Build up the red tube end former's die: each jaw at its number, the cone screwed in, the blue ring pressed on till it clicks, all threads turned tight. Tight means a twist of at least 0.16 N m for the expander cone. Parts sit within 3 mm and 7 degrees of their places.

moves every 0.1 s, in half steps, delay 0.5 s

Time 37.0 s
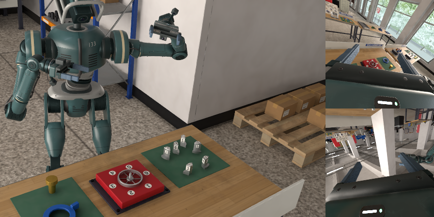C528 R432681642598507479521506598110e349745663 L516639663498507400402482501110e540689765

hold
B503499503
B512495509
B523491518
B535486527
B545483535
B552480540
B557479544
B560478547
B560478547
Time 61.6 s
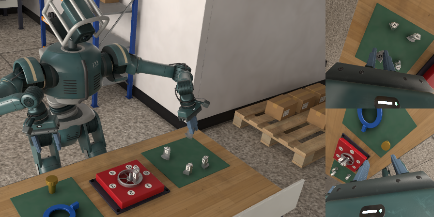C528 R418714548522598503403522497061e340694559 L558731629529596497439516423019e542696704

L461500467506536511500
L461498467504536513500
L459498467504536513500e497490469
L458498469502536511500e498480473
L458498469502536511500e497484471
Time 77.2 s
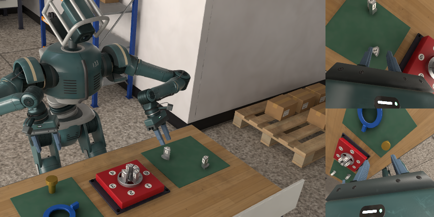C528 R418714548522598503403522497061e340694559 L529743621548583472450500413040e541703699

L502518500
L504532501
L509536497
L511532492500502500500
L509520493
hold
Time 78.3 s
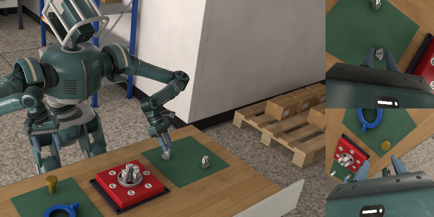C528 R418714548522598503403522497061e340694559 L533752621549583473451500413032e540705702

hold
hold
L500498500
L500484500e503486496
L500464500500498500500
L495434491500494500500
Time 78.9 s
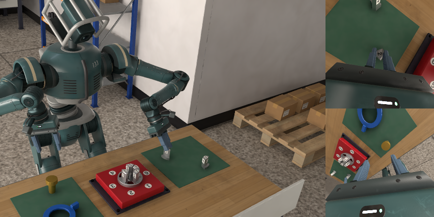C528 R418714548522598503403522497061e340694559 L533751621549583473451500413019e540705703

L489412482500488502500
L476408462502480502500
L464422444502476502500e494454388
L453446428500474502500e483440378
L448468419500474500500e469432376
L443486414500476500500e457436380
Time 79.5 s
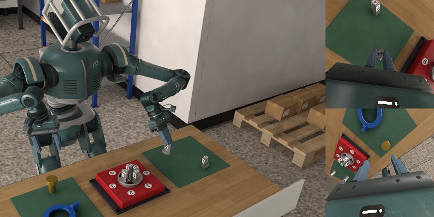C528 R418714548522598503403522497061e340693559 L532742620549583474454500411019e541702700

L444494410500476500500e445438390
L444496410500478500500e432434396
L443500412500478498500e419438402
L443498412498476498500e406448406
L443500412498476498500e395460412
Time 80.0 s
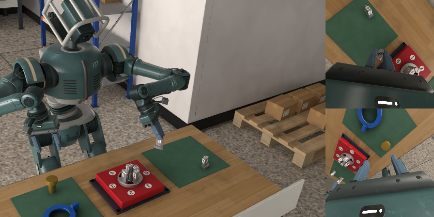C528 R418714548522598503402522497061e340694559 L521727602552585487475500403019e538689672

L445504414498476498500e388490417
L448504419498478498500e388512429
L459508439498484498500
L474506461498490498500
L488504484
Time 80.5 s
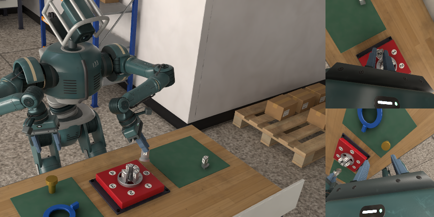C528 R418714548522598503403522497061e340693559 L506726577554584500498501400019e518673643

L499502496500498500500
L502500500
hold
hold
L498504500
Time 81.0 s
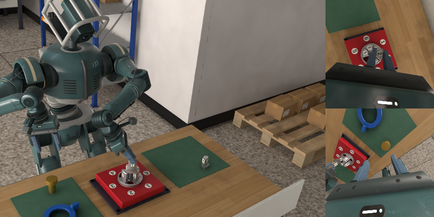C528 R418714548522598503403522497061e340693559 L496727561555583508514500401019e492674626

L496510497
L498520498
L500530500
L500540502
L498546502
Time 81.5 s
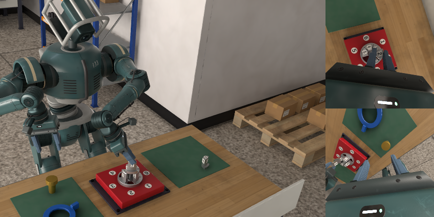C528 R418714548522598503403522497061e340693559 L496727561555583508515500401019e491675626

L498538500
L498528500
L500520500
L500516500
L500508498
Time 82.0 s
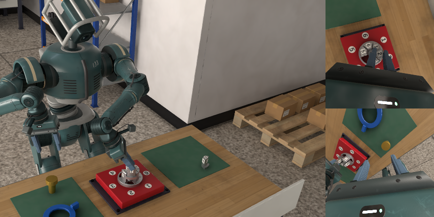C528 R418714548522598503403522497061e340693559 L496735561555583508515500401019e491679625

hold
hold
L500502500500500500510
L500500500
L500496500
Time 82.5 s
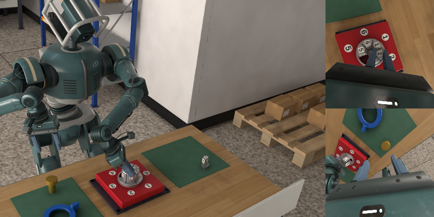C528 R418714548522598503403522497061e340693559 L496742561555583508515500401019e490683625

L498488500
L492478499
L492466501500498500500
L514454514500488502500
L546448530499478504500
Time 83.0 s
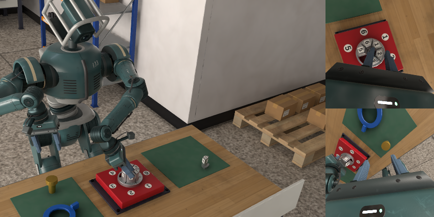C528 R418714548522598503403522497061e340694559 L495742560555583508515500401029e490683625

L574466544497472506500
L591490553497472504500
L596504556499472504500
L596504556502472502511
L594504556502474502500
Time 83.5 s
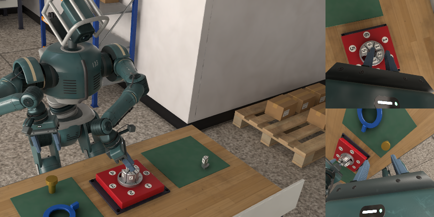C528 R418714548522597503403522497061e340694559 L497733562554583511521500402029e491679625

L596504558500474502500
L596504558500472500500
L596504556502472498500
L595510554502474498500
L595516554502474498500
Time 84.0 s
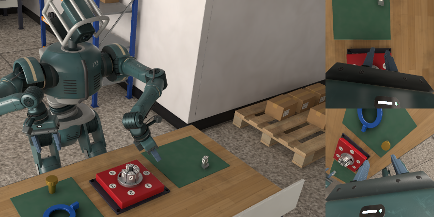C528 R418714548522598503403522497061e340694559 L521731577546585523545500411033e510676636

L594522556502474498500
L593528553503474496500
L587534550503476496500
L580538545503478496500
L559530534503484496500
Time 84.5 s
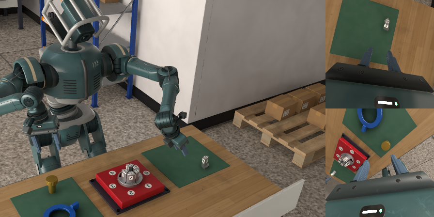C528 R418714548522598503403522497061e340693559 L547733593539585535566500425040e523677647

L537520522503490496500
L517508509500496498500
hold
L500500500
hold
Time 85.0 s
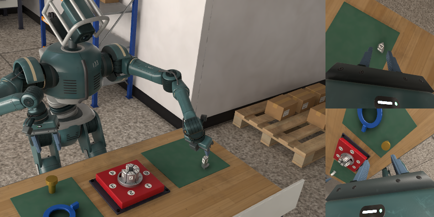C528 R418714548522598503403522497061e340693559 L570742608532583545581501442040e528683653

R500502500 L500502500500500500492
R502514500499496504500 L498516500500498500500
R504530503496490510500 L496532501
R507556505495482517500 L499536508500498500500
R509576508495476521500 L506532513500498500468
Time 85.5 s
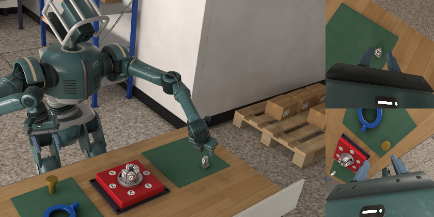C528 R418714548522598503403522497061e340693559 L573743610531583546583500444040e528685652

R507590507495476521500 L507520509
R505592505497478520500
R504574503498486512500
R502546500499492506500
R500522500
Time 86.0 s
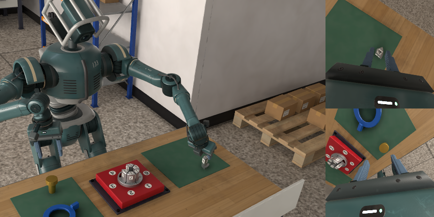C528 R419723549512599502402513487061e343696558 L573749611531583547584500446027e528688652

L500500500
L500486500
L500468500500502502500
R500498502 L496450497499510508500
L491444494500520514500
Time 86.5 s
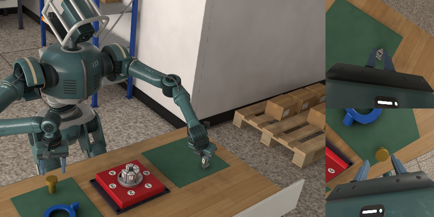C528 R420742550500600500404500472061e348702558 L573751612531583547584500446019e528689653

L485450492499526520500
L483458491498530522500
L479462491499532520500
L477466490497532520500
L474470486497532520500
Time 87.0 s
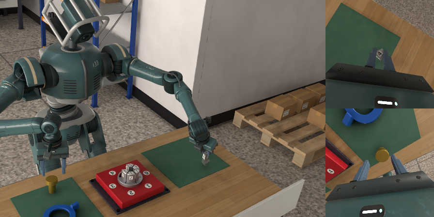C528 R421742550500600500404500472061e348703558 L573744611529584545581503441019e529686655

L474474486497534520500
L470476485497534518500
L470480485495534517500
L466484484495534517500
L462488482495534515500
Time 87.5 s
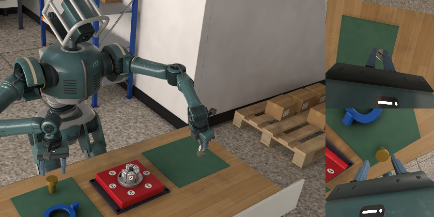C528 R421742550500600500404500472061e347702558 L567733609524591535559515420019e532679660

L460492482494534513500
L460494482494534515500
L458496481494536513500
L457498479492536513500
L455498479492536513500
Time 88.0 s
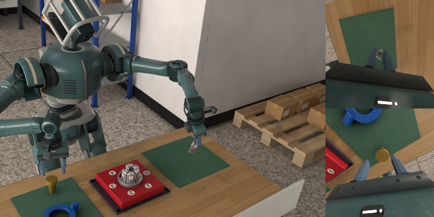C528 R421742550500600500404500472061e347702558 L559728604518595524527518405019e534676664

L456498481492536511500
L456498481492536509500
L456498481491536509500
L455498479491536509500
L457500479491536509500
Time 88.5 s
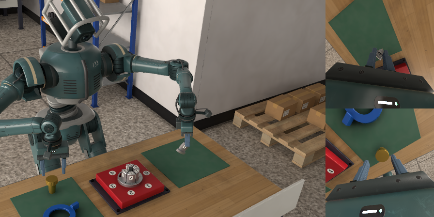C528 R420742550500600500404500472061e347702558 L548727598513599511493512401019e535676666

L455498479489536508500
L455498481489536506500e501500504
L455498481489536504500e500496502
L457496479487536504500e500500500
L457496479487536504500e500508498
